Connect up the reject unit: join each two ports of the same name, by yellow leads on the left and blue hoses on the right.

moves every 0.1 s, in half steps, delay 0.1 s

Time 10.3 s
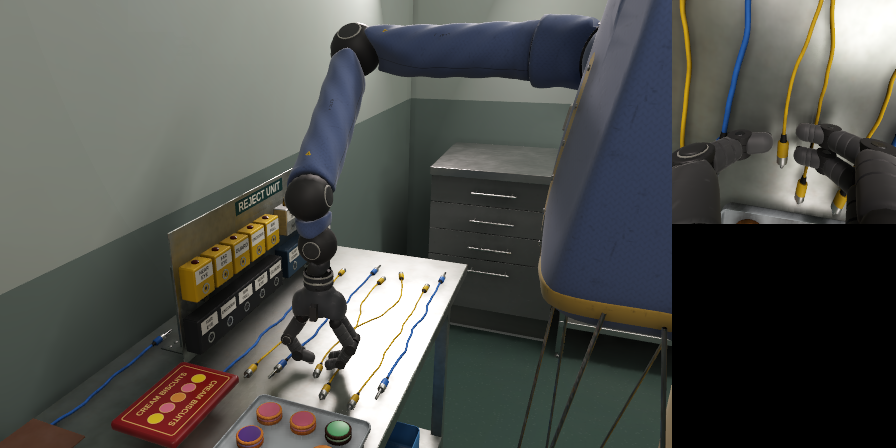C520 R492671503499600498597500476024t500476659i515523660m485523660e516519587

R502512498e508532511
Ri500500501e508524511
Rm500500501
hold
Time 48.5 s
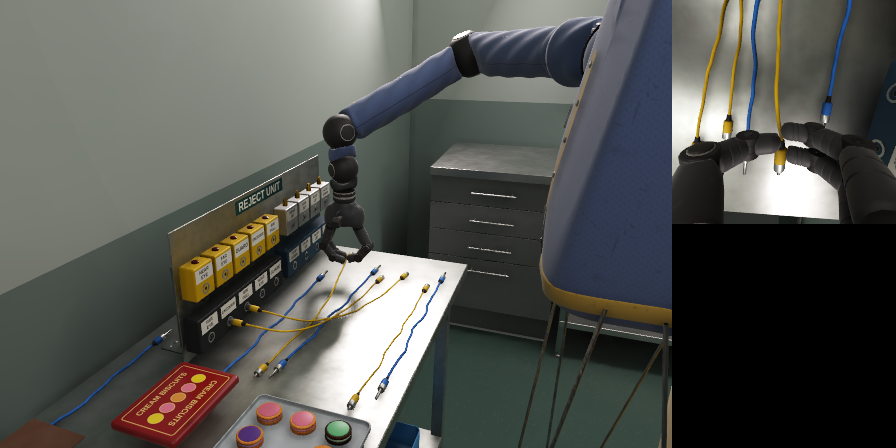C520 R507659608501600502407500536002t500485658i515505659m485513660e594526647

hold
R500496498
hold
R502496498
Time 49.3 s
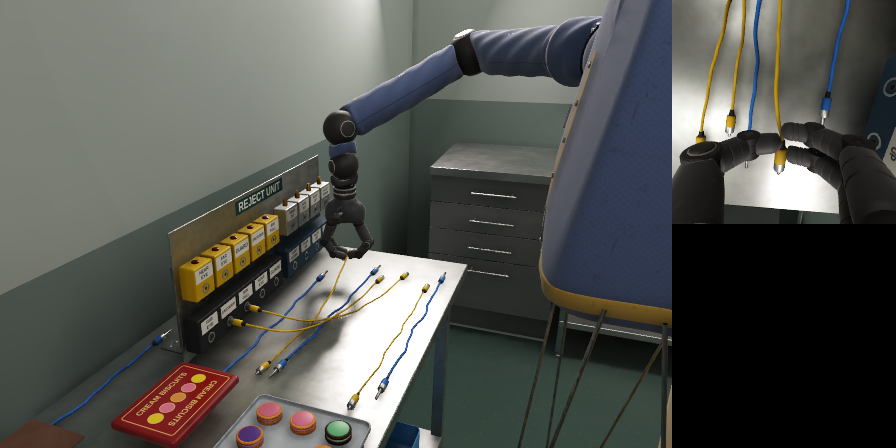C520 R508656610501600502407500536001t500486658i515505659m485513660e595525648

R530414566e565458517
R535404576
R536402578t500507496
R535402576
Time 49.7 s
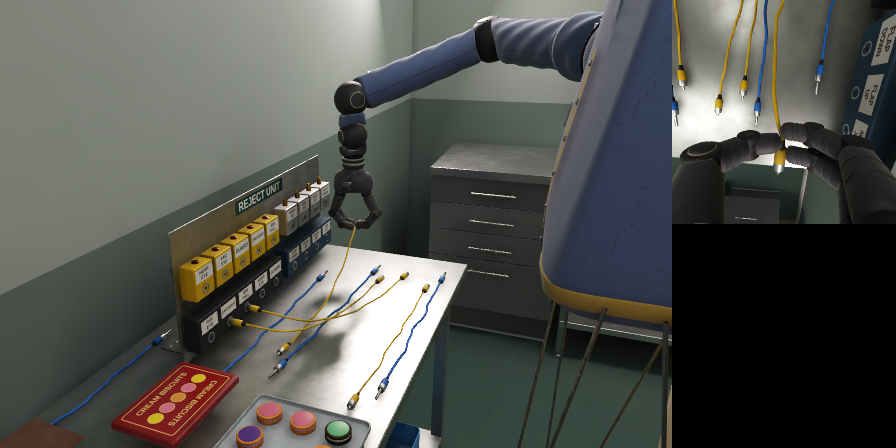C520 R515638625500600502407500536000t500486658i515505659m485512660e609517651

R534398576500500498500e568466508
R531394570e555464504
R527390561500500498500e545468501
R521400543e530466500
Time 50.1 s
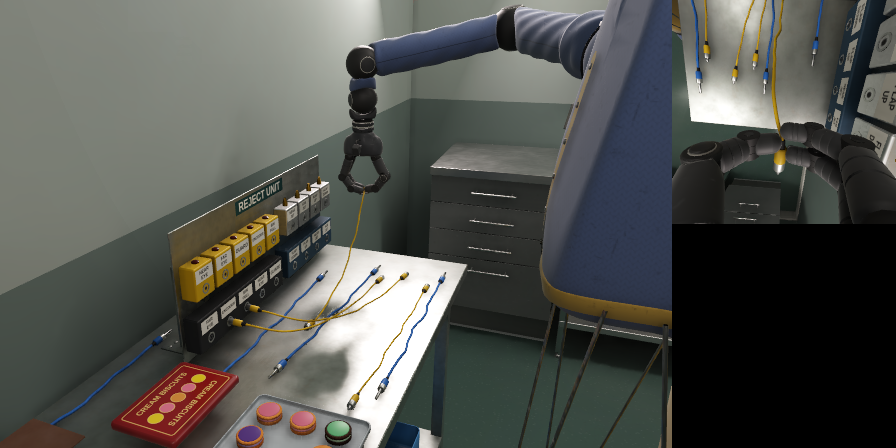C520 R522617641500600501407500536000t500486658i515505660m485512660e624510653

R514418528e520456497
R509426523e511446494
R509426521e507438491
R511424521e513438490
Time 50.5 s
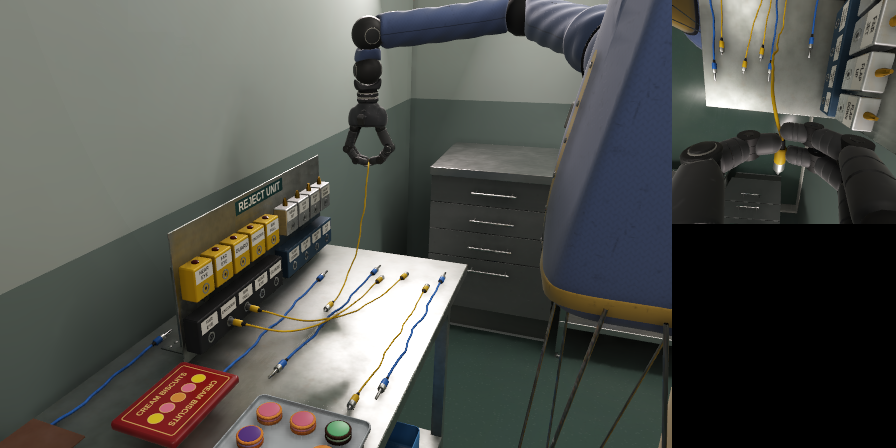C520 R525599649500600501407500536000t500486658i515505659m485512660e631500652

R511424519500500500500e512438488
R511422521e510438486
R509418519e504432483
R508414515e501428480
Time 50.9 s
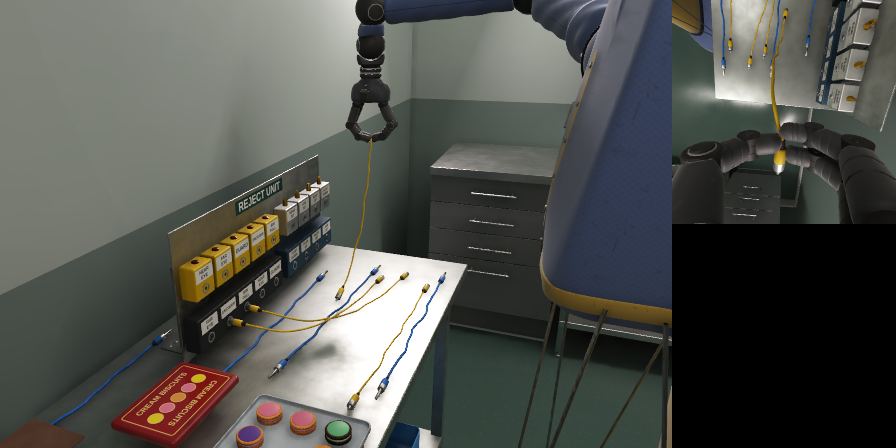C520 R527584653500600500407500536000t500486658i515505659m485512660e634487650

R501410504e496426476
R480418462e478436477
R460426423500500498500e456442476
R452432410e450446477
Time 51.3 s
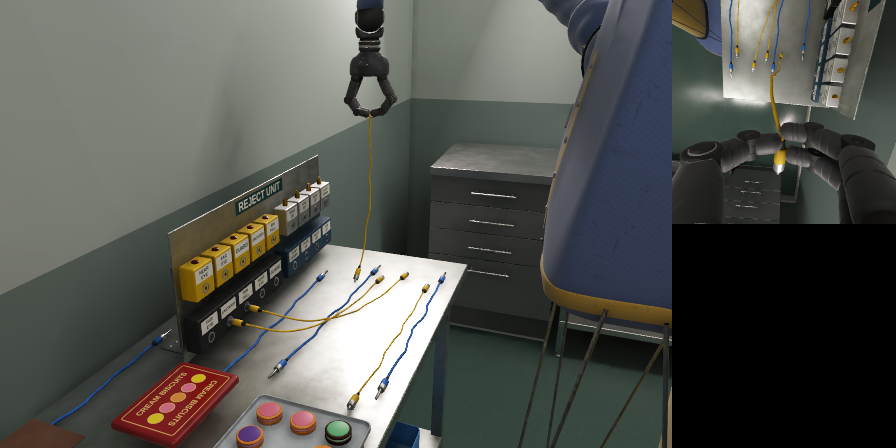C520 R525566650500600501407500536000t500486658i515505659m485512660e634471645

R456428422e458446474
R477416457498496500500e479436469
R494404489498492500500e497430464
R503412504498488500500e499438466
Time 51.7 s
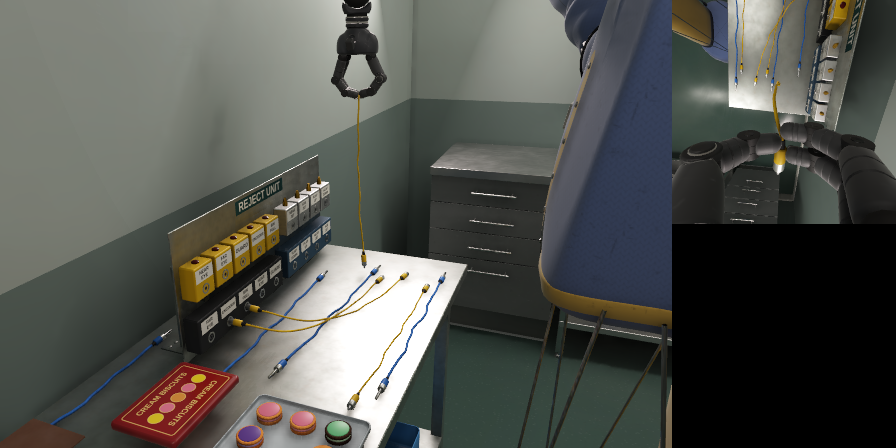C520 R518550638500600500406500534000t500486658i515505660m485512660e626458639

R501436506500484500500e494454473
R495466507500478500500e489474483
R491488507500472500500
R492500511500466498500
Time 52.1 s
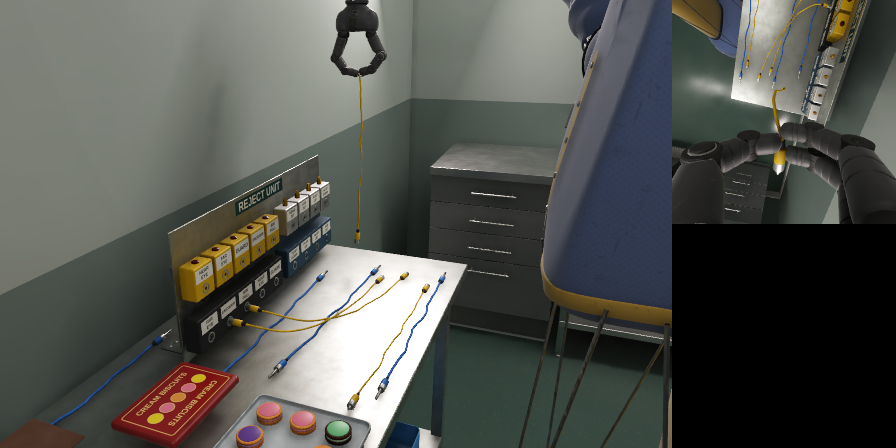C520 R517539640500600500402500520000t500486658i515505660m485512660e626446632

R494498511500460500500
R493496509500454500500
R493494509500450500500e487492494
R491496507500444500500e484488490
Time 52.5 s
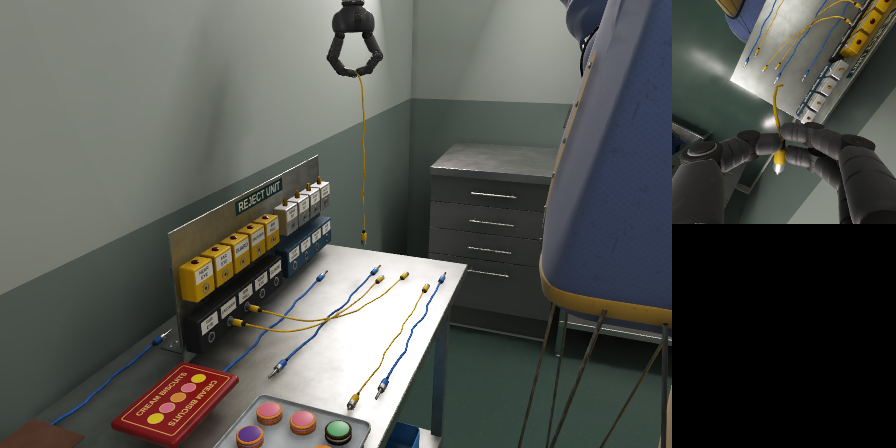C520 R515539643501600500401500489000t500486658i515505660m485512660e624446632

R491496505500440502500e485492492
R492496503502438500500e487494494
R494496501502440500500e487494494
R495498497500444500500
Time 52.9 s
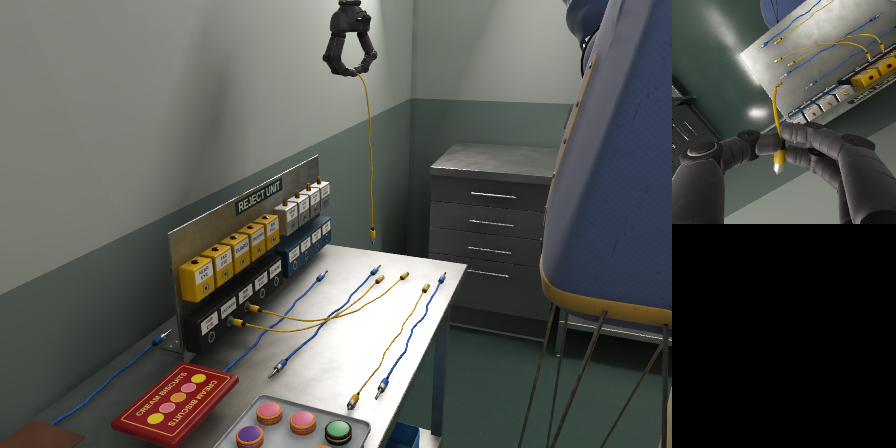C520 R513539645501600500415501447000t500486658i515505660m485512660e621443629

R497498494500448500500
R501496494500454500500
R501496492500458500500
R503496491500464500500
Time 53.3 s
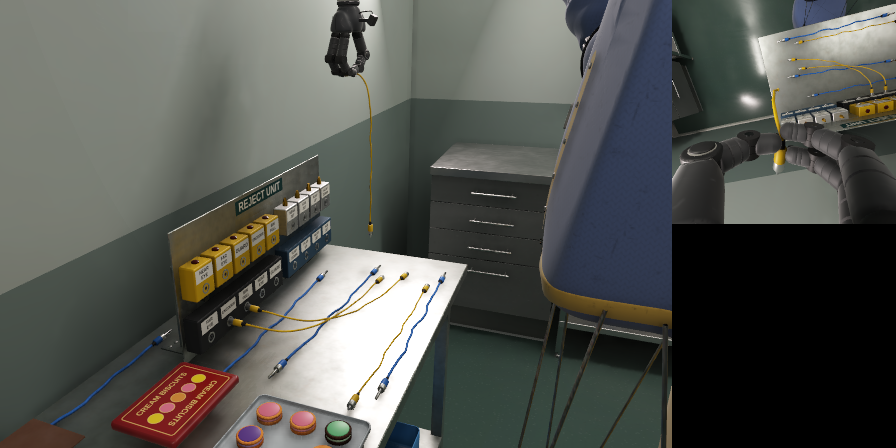C520 R512539645500600500440501420000t500486658i515505660m485512660e620441628

R503502491500470500500
R503522491500476500500
R503548493500482502500
R503578495500488502500
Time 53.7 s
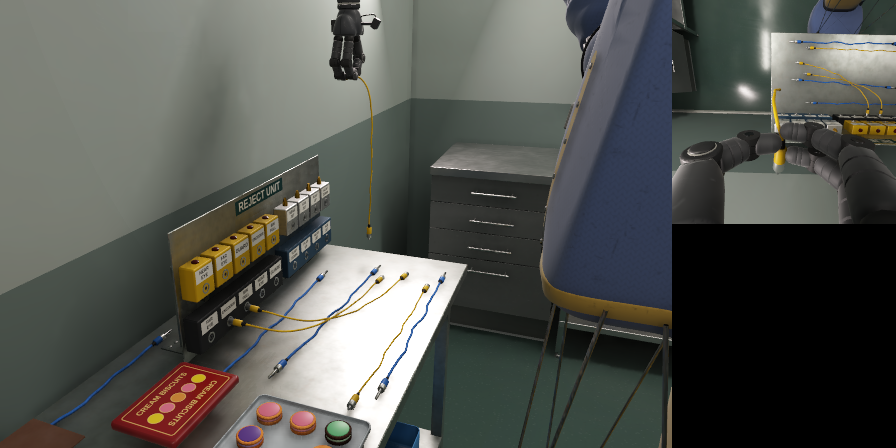C520 R513543643500600500459501409000t500486658i515505660m485512660e620441628

R501596492500492502500
R492598473e484568539
R484588446e477568536
R473576415e462548520
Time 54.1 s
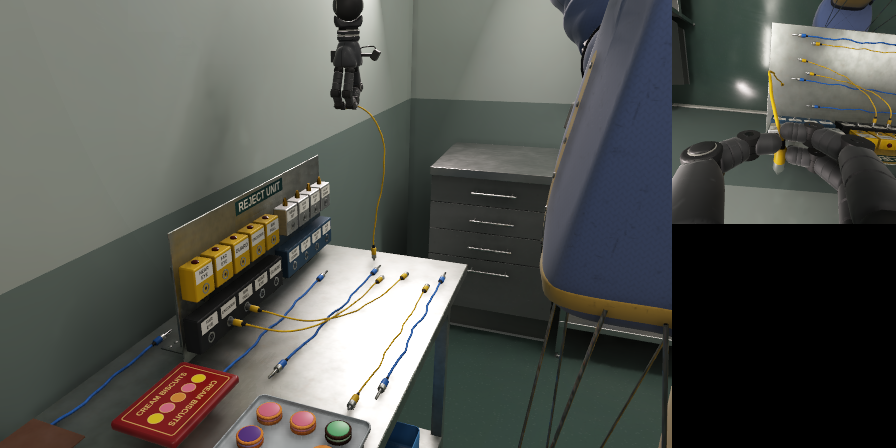C520 R511563640500600501463501407000t500486658i515505659m485512660e619452635

R464562394500500502500e450524503
R459558385e439518497
R461560388e433522496
R464568392498500502500e430526494
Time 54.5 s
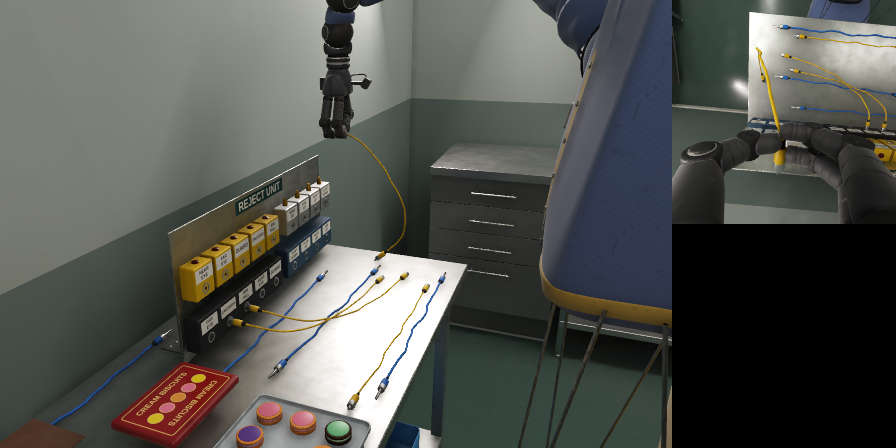C520 R503578619500600502463501407000t500486658i515505659m485512660e608458636

R463572398e428528492
R465576400e421530487
R465576398499500504500e417534484
R465580398e414540482
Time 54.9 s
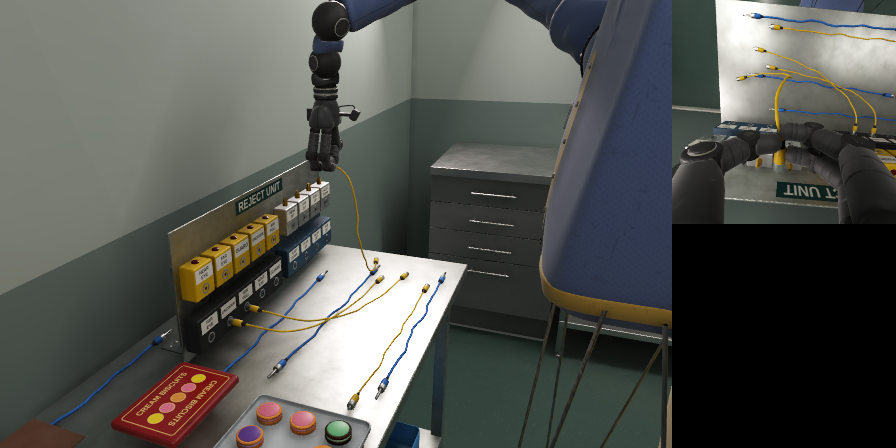C520 R495594597499600501463501407000t500486658i515505659m485512660e591462633

R465582402e410544477
R468586408e409548473
R468588408
R469590412
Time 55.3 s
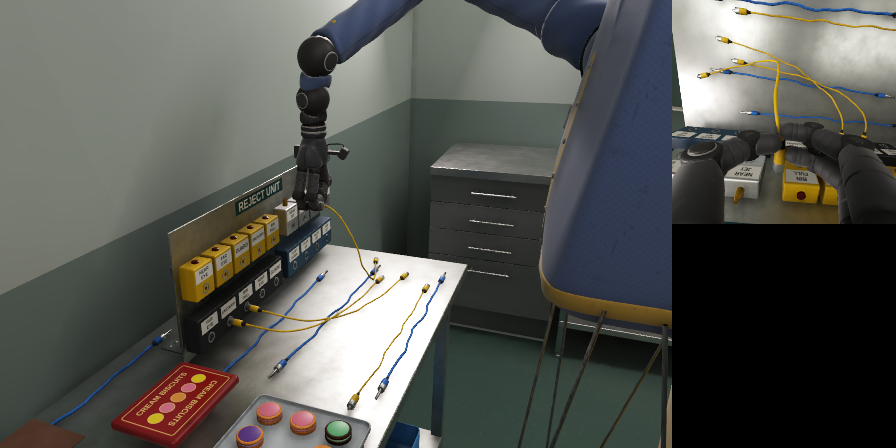C520 R488613577498600501463501407000t500486658i515505659m485512660e570470627

R469596416501500504500e412568465
R470600422e416570462
R471600429e424574465
R468596448e434574467
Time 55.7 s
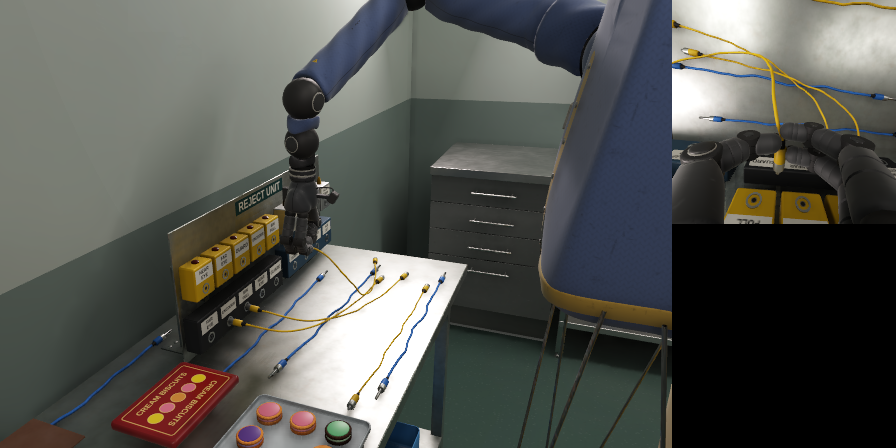C520 R481634560497600502463501407000t500486658i515505659m485512660e551483618

R463588469e448576473
R460576492e471590494
R462564506e494602515
R469546511e502588516
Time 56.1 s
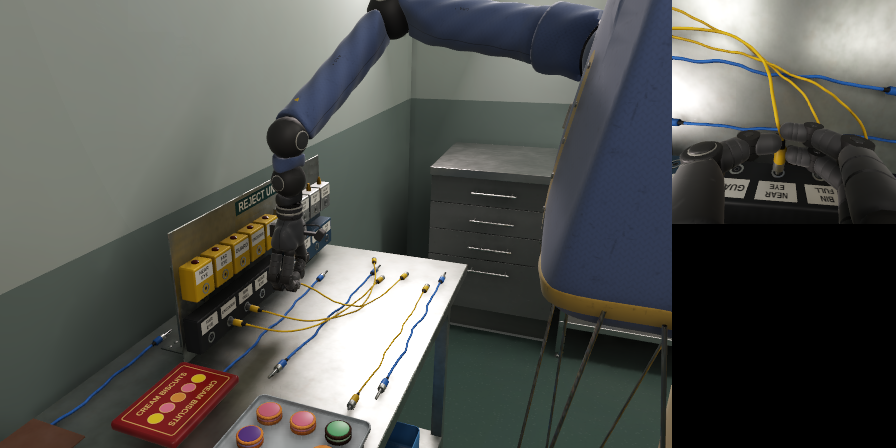C520 R473653555497600502463501407000t500486658i515505659m485512660e539500612

R479530509e501556508
R485516506
R490508501
R498504498
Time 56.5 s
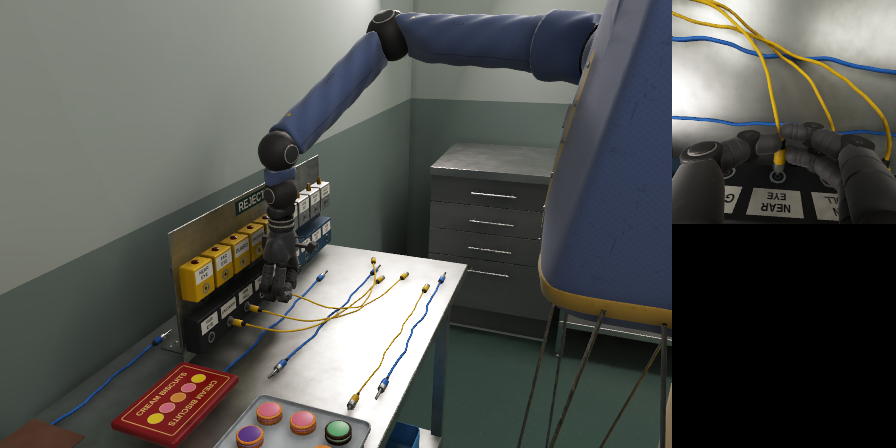C520 R468659557497600501463500407000t500486658i515505659m485512660e538512614

R500500500500500502500
R500498500
hold
R502498498
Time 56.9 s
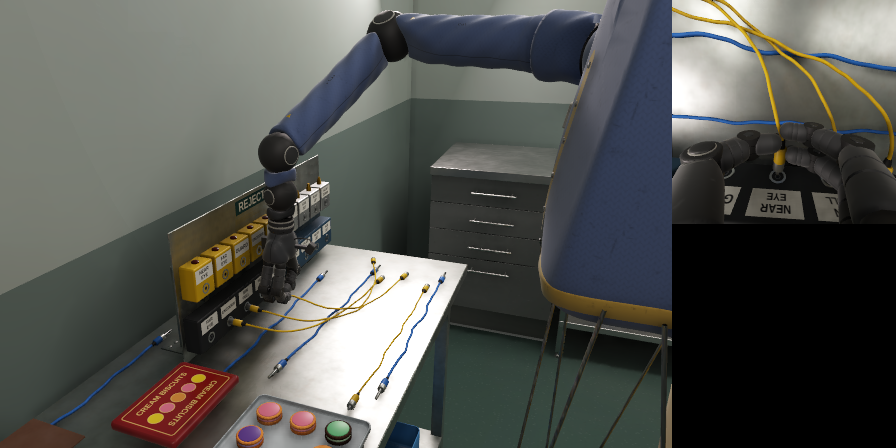C520 R468660557496600501463500407000t500486658i515505659m485512660e538513614

hold
R500498498
R496504501502496502500e503514504
R492508503503492504500e503526504
R489506506e503528510
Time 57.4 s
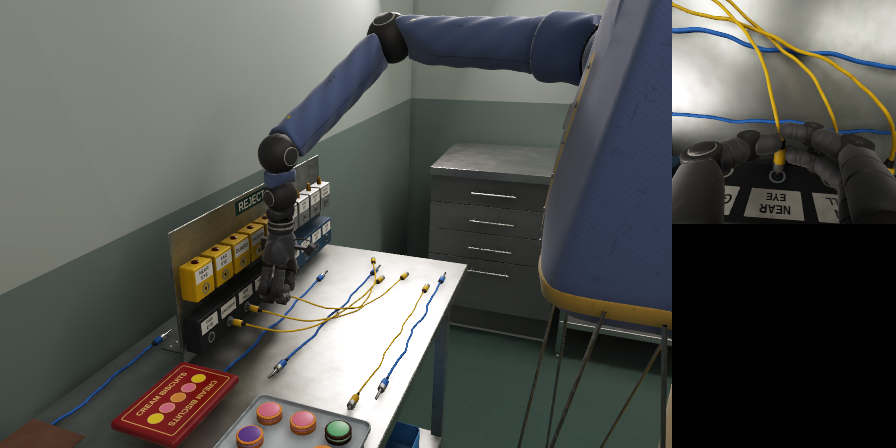C520 R467661557495600502465500406000t500486658i515505659m485512660e538514614

R485498506500498502500e505524505
R484498502
R484496502
R482496505
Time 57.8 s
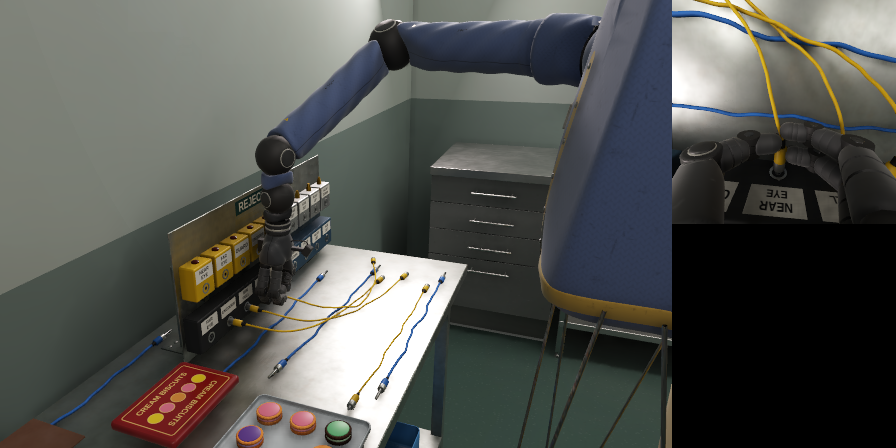C520 R465662559494600502467500406000t500486658i515505659m485512660e539518615

R481496507
hold
hold
R498496498
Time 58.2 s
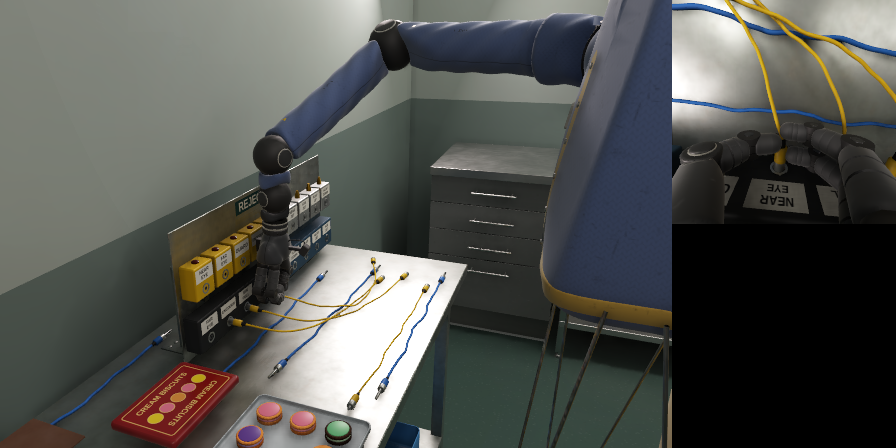C520 R463662559494600502467500406000t500486658i515505659m485512660e539518615

R505496495
hold
hold
R503496495t500506497
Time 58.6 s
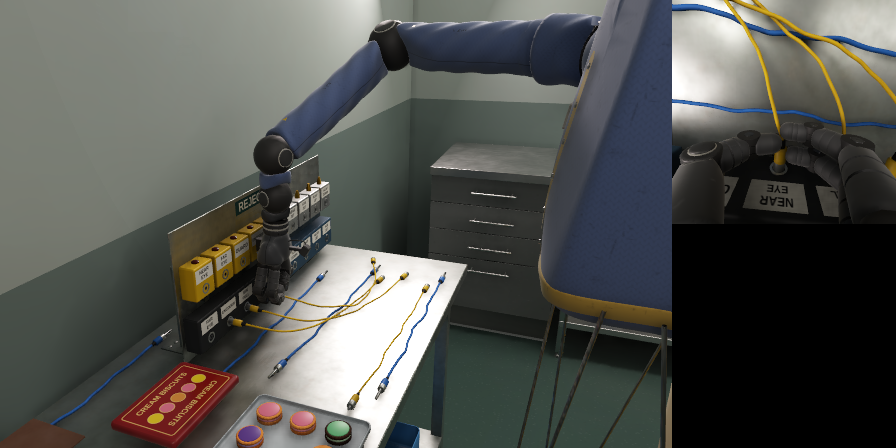C520 R463662559494600502467500406000t500486658i515505659m485512660e539518615

Rt500502498i500501499m500498498
Rt500495500i500511500m500505499
R503494495t500491502i500517501m500510500
R507478495t500490502i500516501m500510501
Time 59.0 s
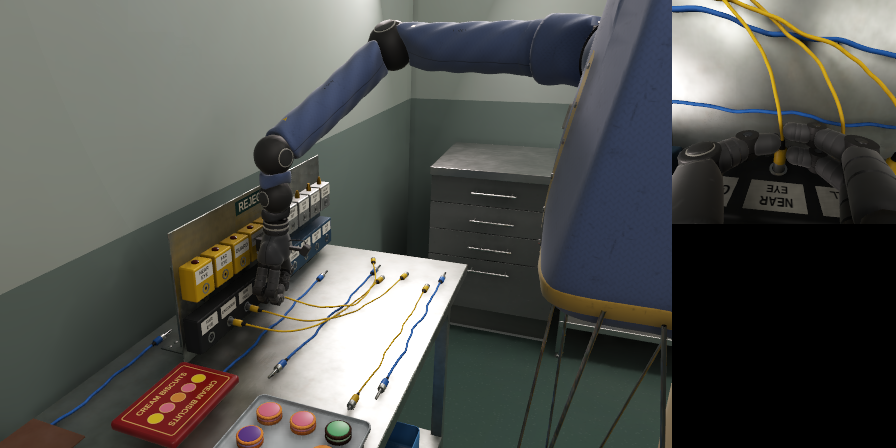C520 R464662559494600502467500406007t500483658i515511659m485515659e539518615

R515460492t500494501i500509501m500506501
R532446485502500500500
R549440475504500497500e514460510
R563442460505500495500e507460503
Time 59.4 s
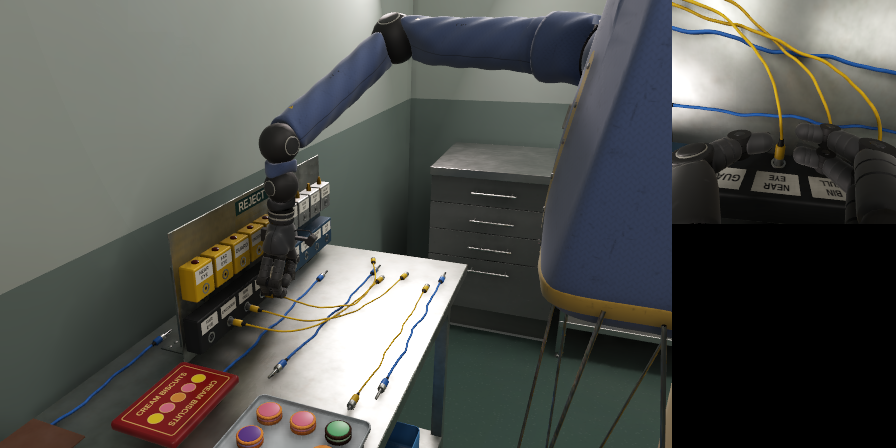C520 R468653557494600503467501406024t500475659i515522661m485522660e542514617

R571454445505502495500e492470489
R568474427507502495500
R562492412507502493500
R558506402505502493500
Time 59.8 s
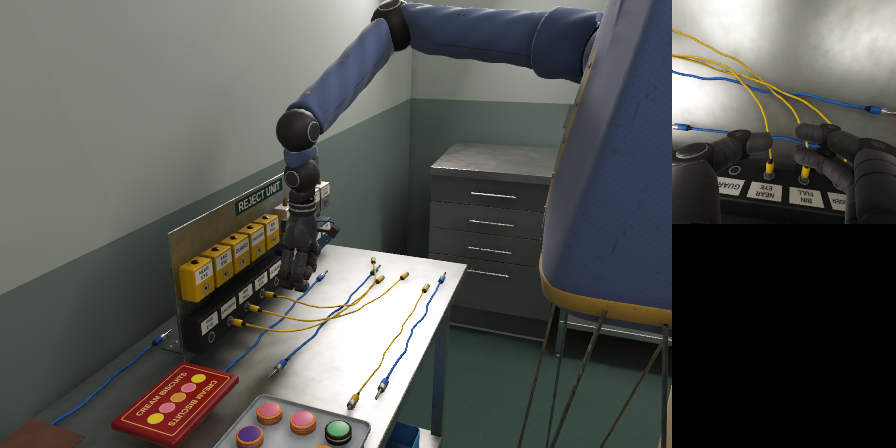C520 R483645544496600507466506406024t500475659i515522661m485522660e540507615

R554508399505502495500e443514440
R555510397505502495500e440512434
R556508399505504493500e438516426
R556508401505504493500
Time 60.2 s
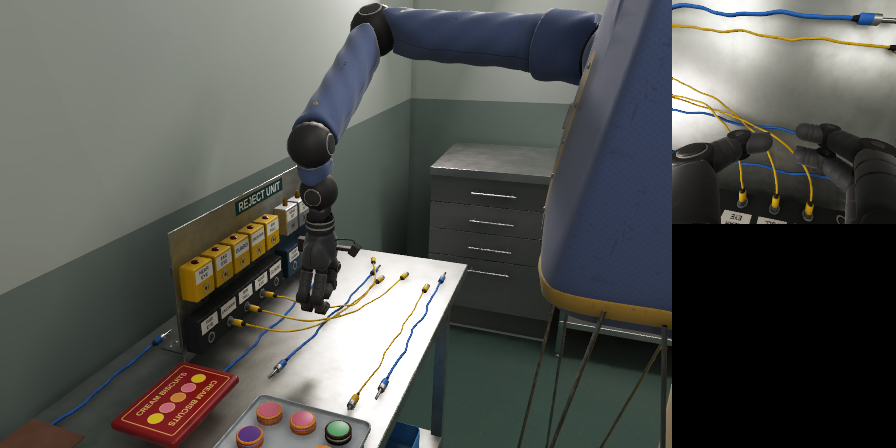C520 R495648523500599511465510407024t500475659i515522661m485522660e528509602

R554510401505502495500
R554512399505502495500
R554512399505502495500e446528407
R549522408505502495500e450532406
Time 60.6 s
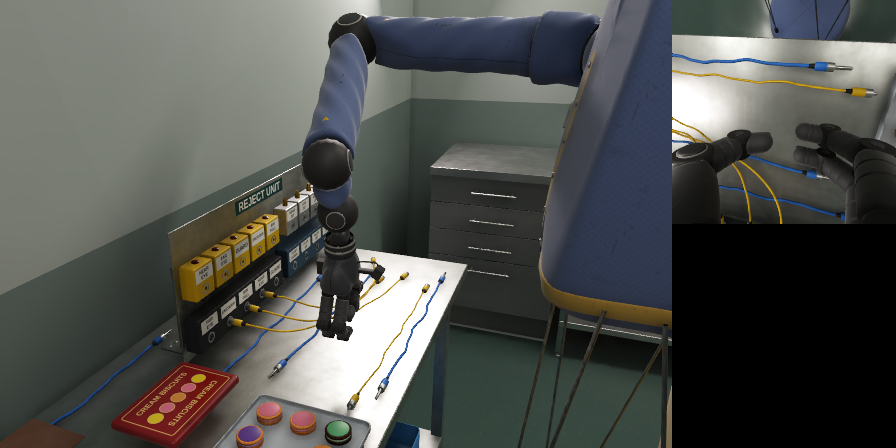C520 R506650502504599515463515408024t500475659i515522661m485522660e515514585

R545536421505504493500e457538415
R529542447503504495500e467522430
R516548473504502497500e478510447
R503528493e490498475
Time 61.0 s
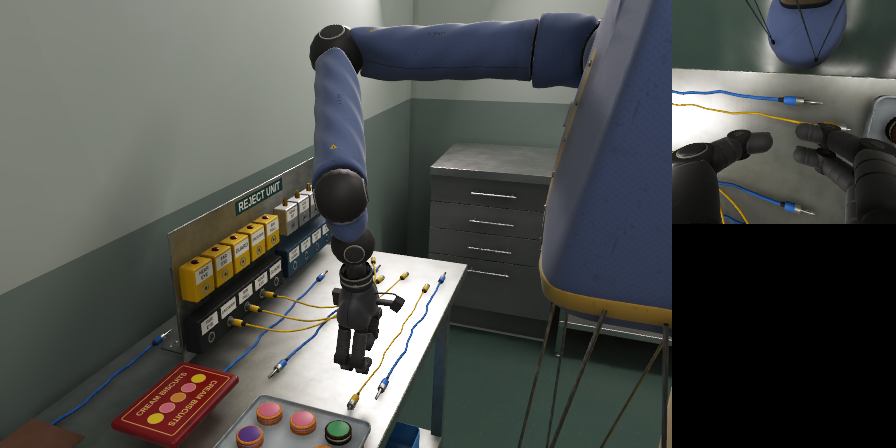C520 R514659488508598519462520410024t500475659i515522661m485522660e505520565

R502514498500500498500
R500502498
hold
R502498498
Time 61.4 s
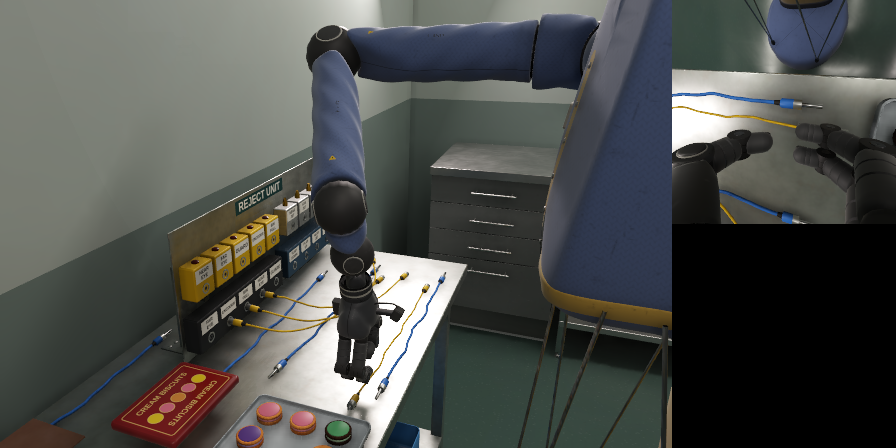C520 R514662488509598519462521410024t500475659i515522661m485522660e504520561

hold
R502502498
R504520497
R508538499
R506540499
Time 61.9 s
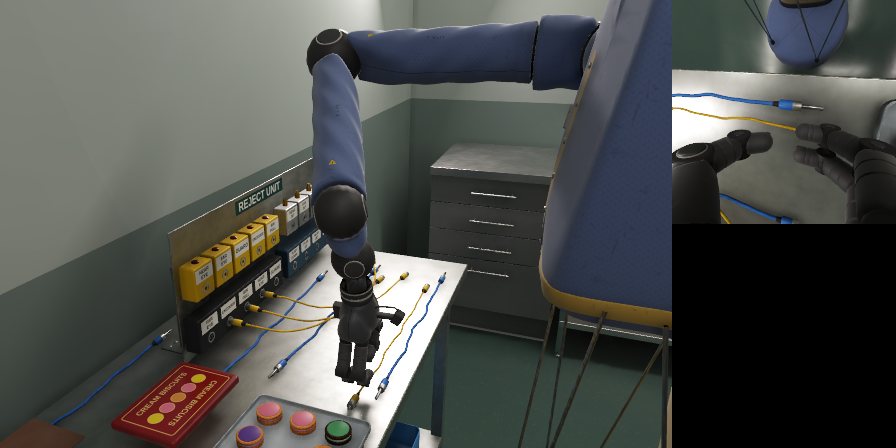C520 R514665488509598519462521410024t500475659i515522661m485522660e504522561

R502532498
R492522499
R481512505e500500502
R473504510e503496510
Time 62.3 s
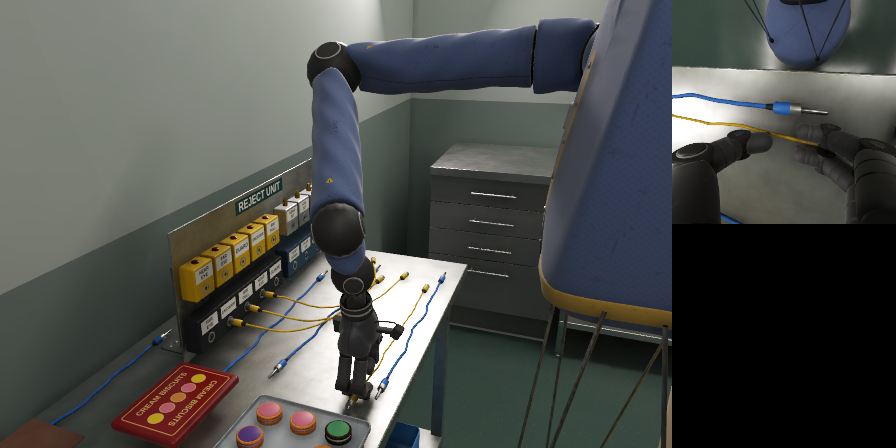C520 R513672489509598519462521410024t500475659i515522661m485522660e504528560

R472498512i500501500e503492510
R472494512i500501500e503490510
R479486507e504490512
R492468501496494503500e507478519
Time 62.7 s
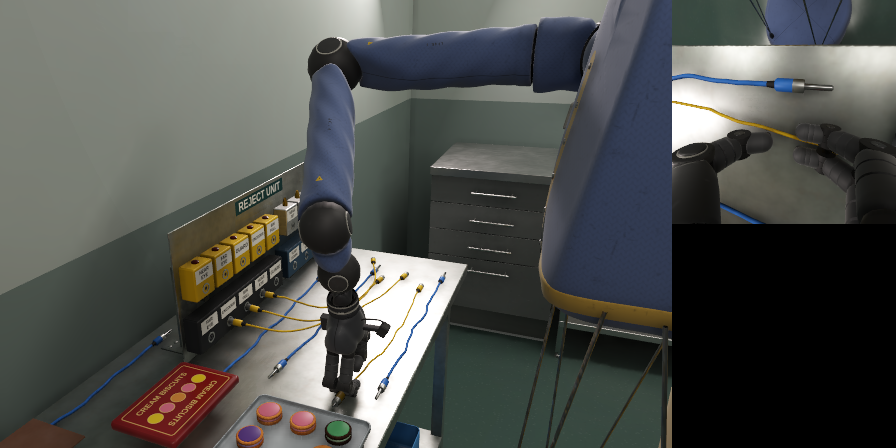C520 R507671491509598519462521410024t500475659i515523660m485522660e504526562

R502456498492484503500
R505450495484468504500
R501452494479452505500
R499470492482444505500e521468545
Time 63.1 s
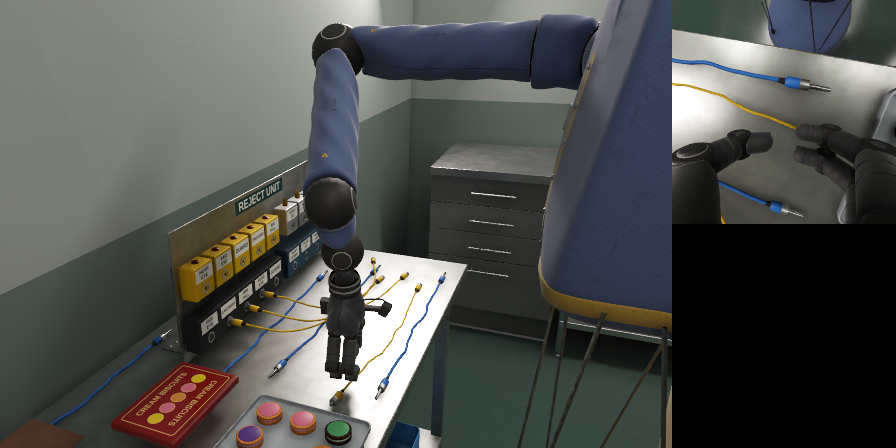C520 R507663491503599512478512403024t500475659i515523660m485522660e507519568

R494488487488438502500
R493498481494436501500
R495504481496436501500
R495502482496436501500e499490496
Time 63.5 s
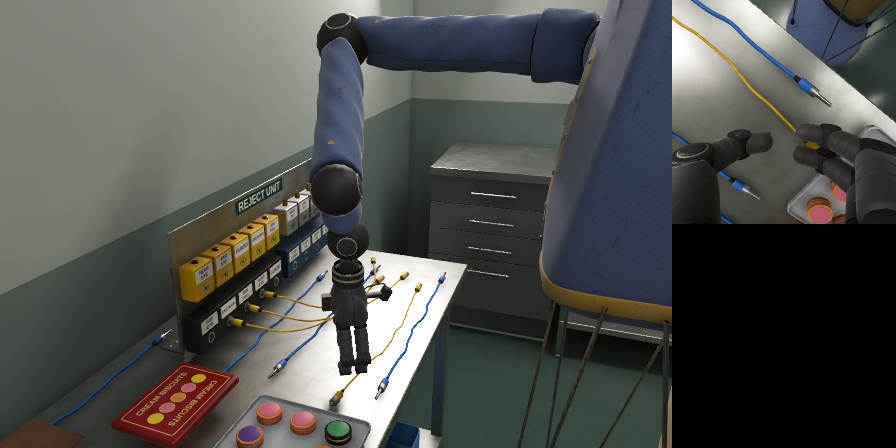C520 R506660488498600504523505403024t500475659i515523660m485522660e509514573

R496502484496436501500e499486496
R496500484496436501500e499488496
R493500483496436499500e497484490
R493502483498438498500e497490492
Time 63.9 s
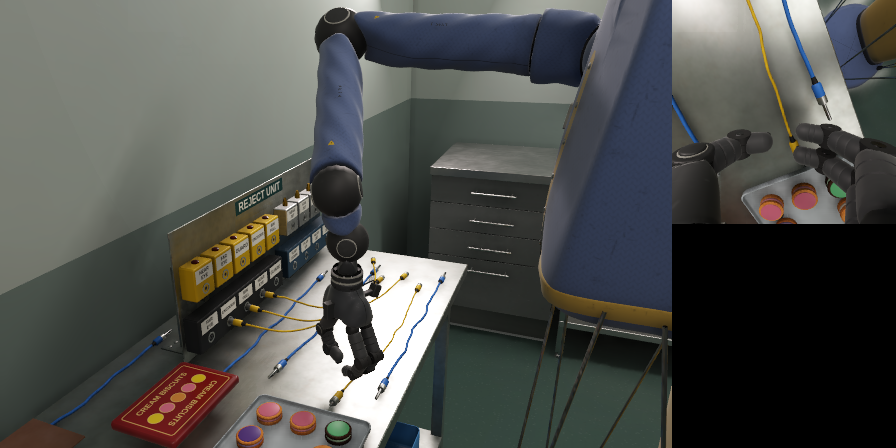C520 R504661485497600501566502425024t500475659i515523660m485522660e508511571

R493502483498440498500e497492490
R496502486498454498500e499496496
R497498490498470500500e500496498
R501498494498484500500e500496498
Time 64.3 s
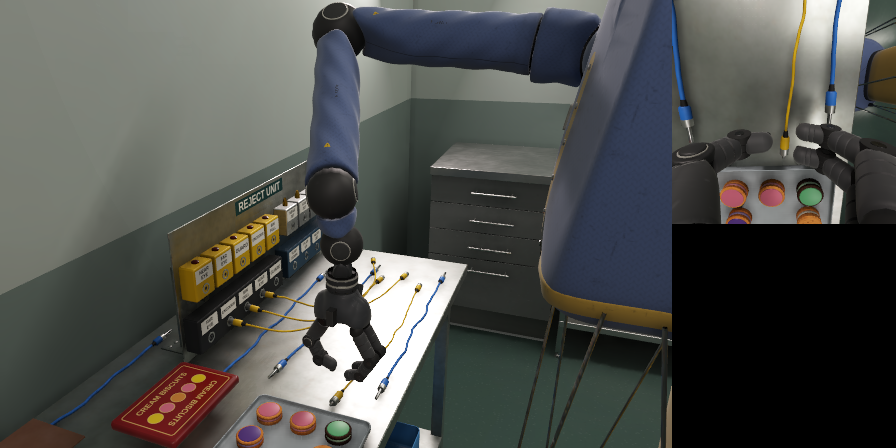C520 R503662482499600498589501455024t500475659i515523660m485522660e507509568

R501498496500492500500
hold
hold
R502498498500500500500
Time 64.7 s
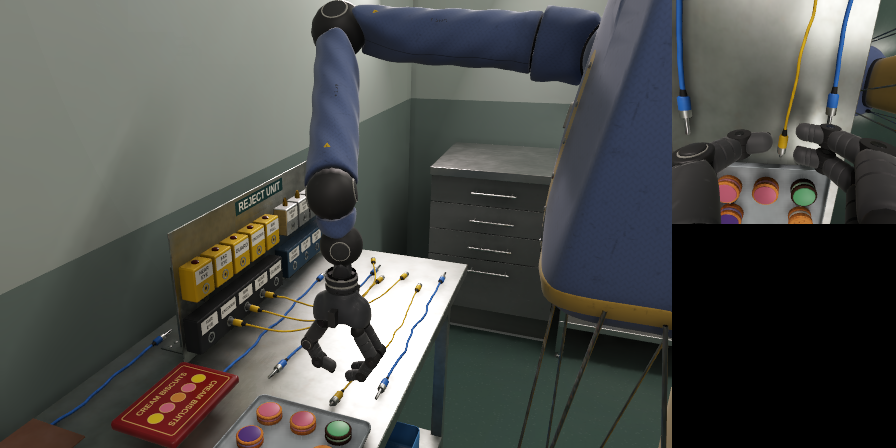C520 R503662482499600498592500460024t500475659i515523660m485522660e507508567

hold
R499500496
R496512486500508500500
R494526477500514500500
R494536475500514500500
R495536481500510500500
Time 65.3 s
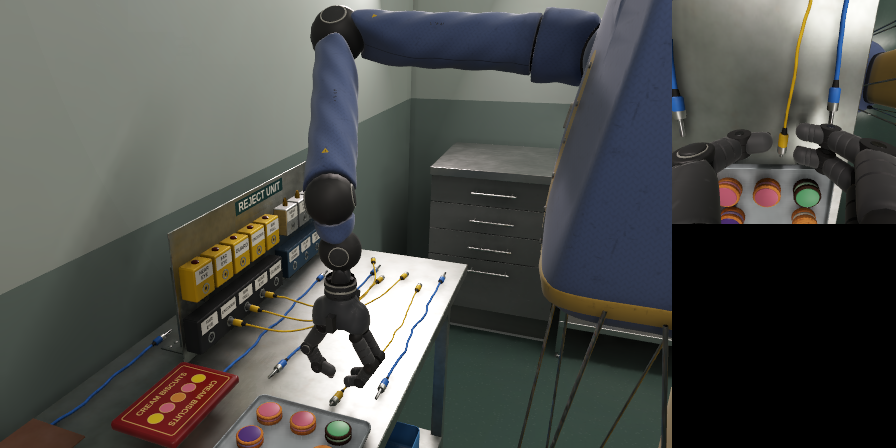C520 R502665480499600498590500456024t500475659i515523660m485522660e506512565

R501530494
R507522505
R510516511
R508510511
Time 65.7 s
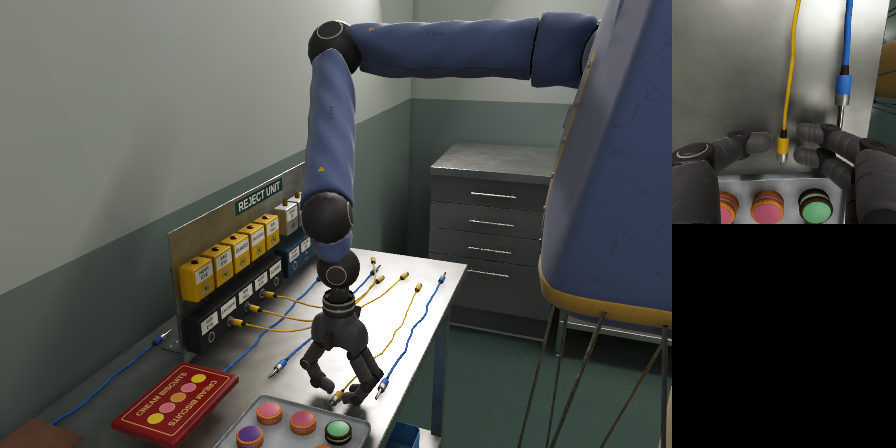C520 R502672478499600498588500452024t500475659i515523660m485522660e505518564

Rt500501500
R502502500
hold
R502502498
Rt500504500i500497501m500496500
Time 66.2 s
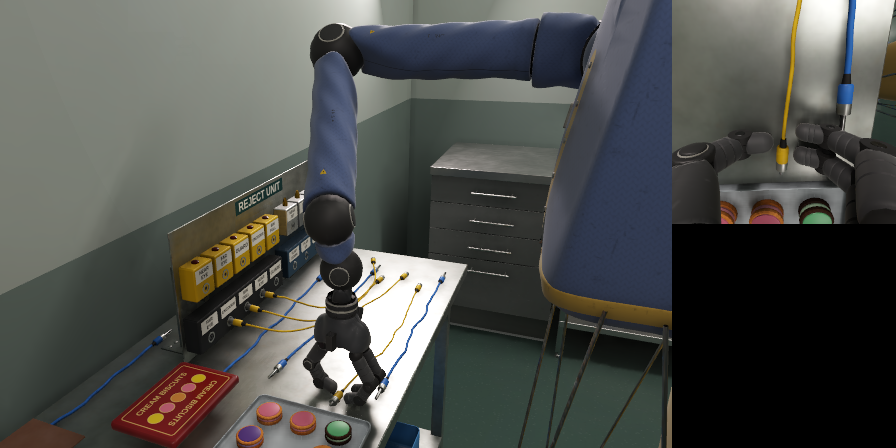C520 R503673480499600498588500452023t500476658i515522659m485522660e506519565

Ri500496501m500495500
Rt500504500i500496501m500495500
Rt500503501i500496501m500495500
Ri500496501m500495500
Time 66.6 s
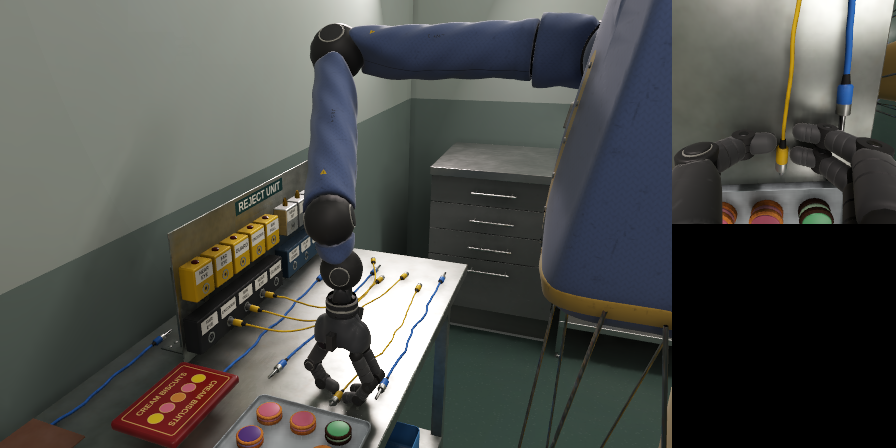C520 R503673480499600498588500452015t500480658i515518659m485517660e506519565

Rt500503500i500496500m500495500
Rt500503500i500496500m500495500
Rt500504500i500496500m500499500
Rt500498501i500496501m500501500
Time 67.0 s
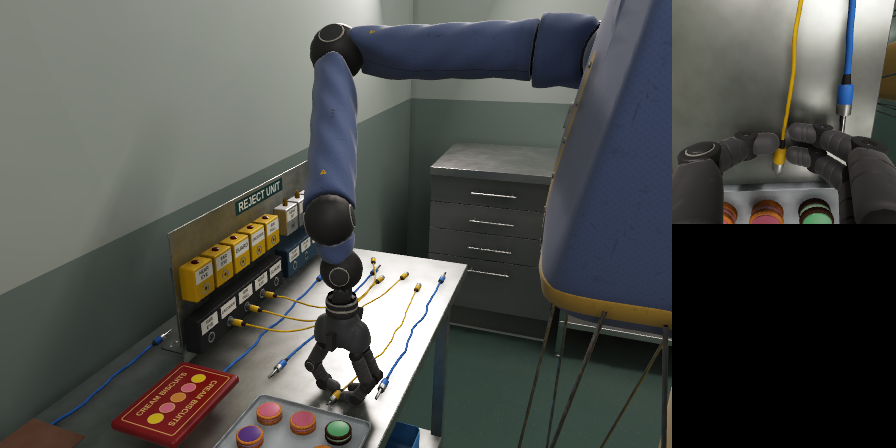C520 R503673480499600498588500452007t500483658i515514659m485513660e506519565

Ri500496501
Ri500496501
Ri500496500
Ri500496500
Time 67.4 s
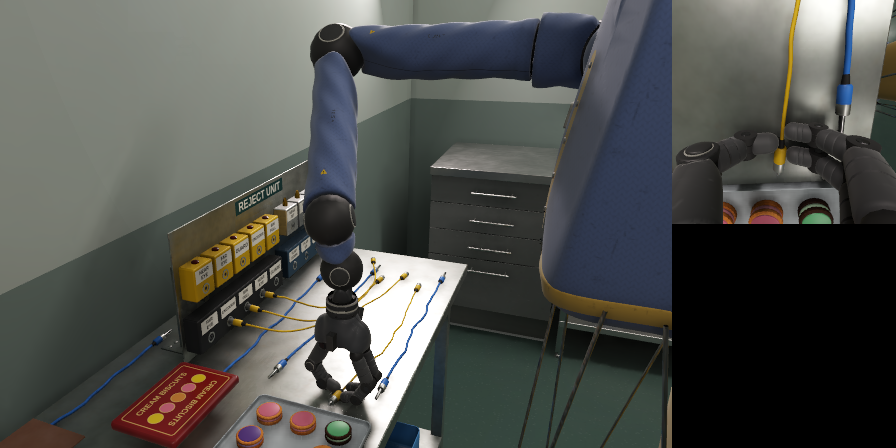C520 R503673480499600498588500452006t500482658i515509659m485514660e506519565

Ri500496500
Ri500496501
Ri500496501
Rt500503500i500501500m500498500
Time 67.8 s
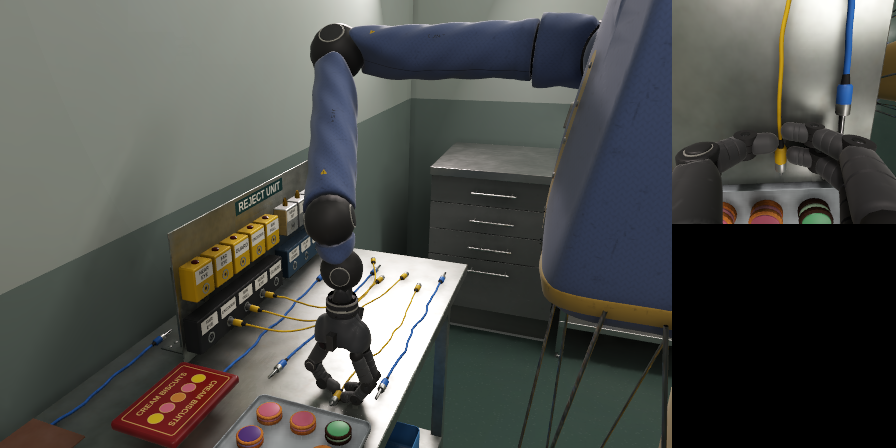C520 R503673480499600498588500452005t500482658i515505660m485514660e506519565

Rt500505499i500499499m500497499
R500500498t500506498i500498498m500495498
R502490498
R502476498t500505498
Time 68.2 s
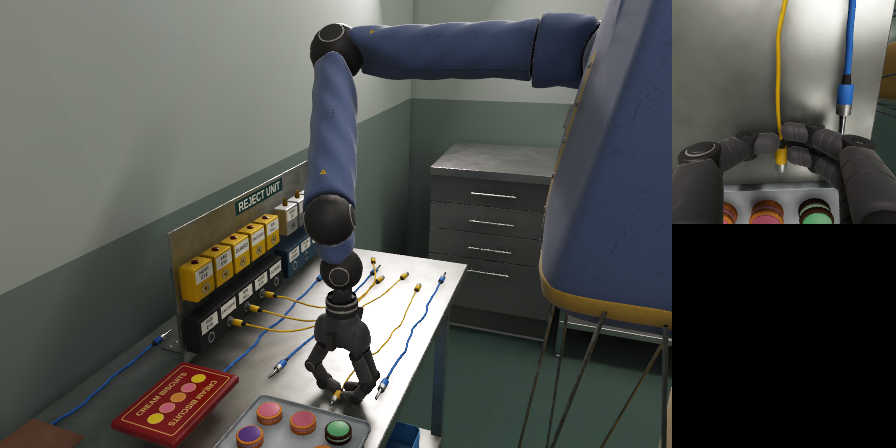C520 R503673480499600498588500452003t500484658i515506659m485513660e506519565

R499454496e502464502
R499440496e505452507
R502440498i500496499m500495498e507456509
R502452498e507464509
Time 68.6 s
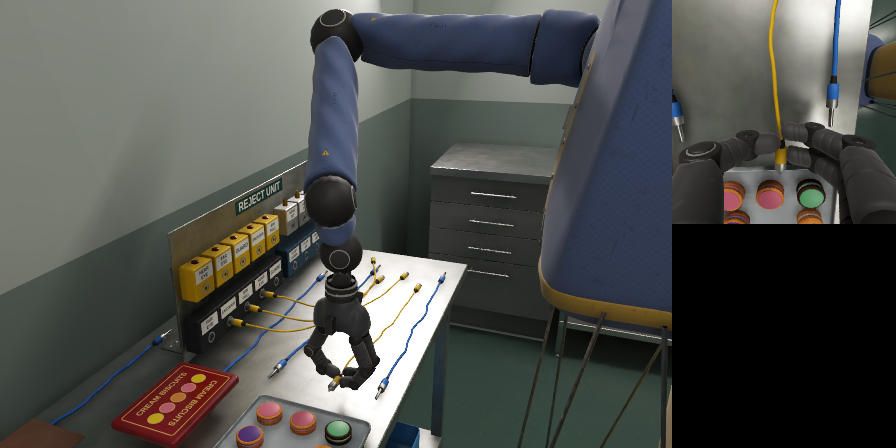C520 R503663480499600498588500452002t500484658i515506659m485513660e506512566

R500472498
Ri500497498
Rt500503499i500498499m500497499
hold
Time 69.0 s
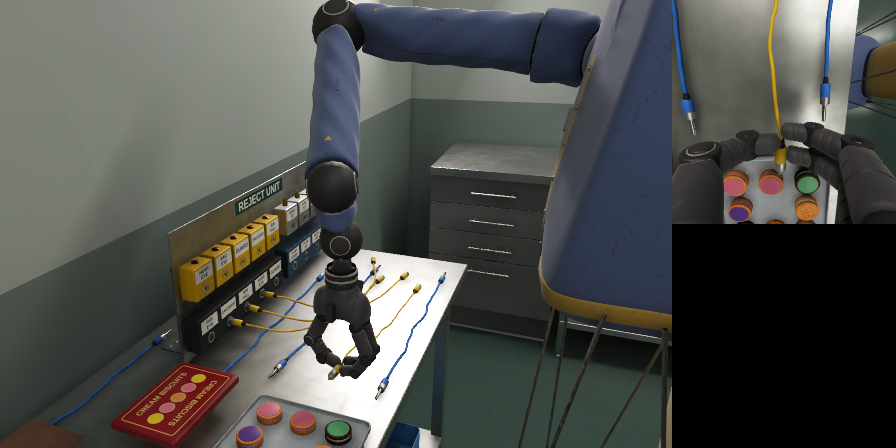C520 R503659480499600498588500452002t500484658i515505660m485513660e507507567

R502498498
hold
R494496501500508500500t500504498m500496498
R481494507500518500500
